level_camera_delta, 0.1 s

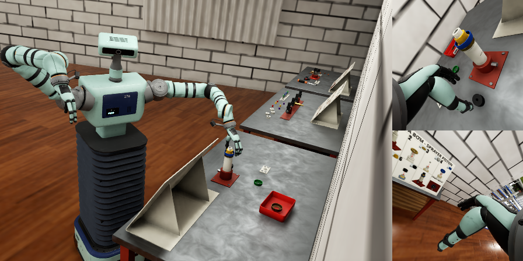R -426 497 1162, 0 100 0, 58 0 -82, 81, tips 13 -10 103, 18 89 104, 3 90 105. L 254 750 1486, 0 100 0, -61 0 79, 57, tips 12 -4 105, 18 -74 106, 3 -74 105. Base. Camera 850, 4 40 91, 100 -10 0

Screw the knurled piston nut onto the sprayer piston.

R500500500 L502534509500498500501t500500500i500500500m500500500 B500500500
